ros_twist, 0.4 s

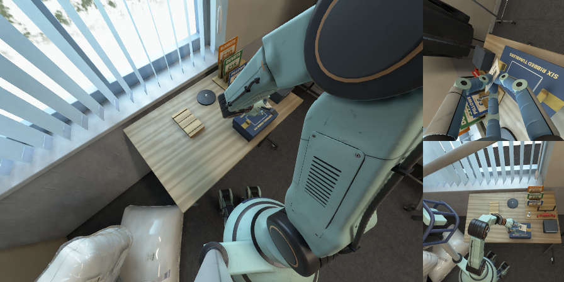R 429 -51 189, 44 -69 -58, -19 56 -81, 0, tips 0 -10 146, 6 3 147, -6 3 146. Base. Camera 35 206 690, 42 -3 -91, -7 -100 0

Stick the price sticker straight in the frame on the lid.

twist: {linear: {x: -0.018, y: 0.034, z: -0.100}, angular: {x: -0.14, y: 0.21, z: 0.31}}
gripper: {position: 0.000}
thumb: {thumb_x: 0.000, thumb_y: 0.000, thumb_z: 0.000}
index: {index_x: 0.000, index_y: 0.000, index_z: 0.000}
middle: {middle_x: 0.000, middle_y: 0.000, middle_z: 0.000}
cmd_vel: {linear: {x: 0.000, y: 0.000}, angular: {z: 0.000}}
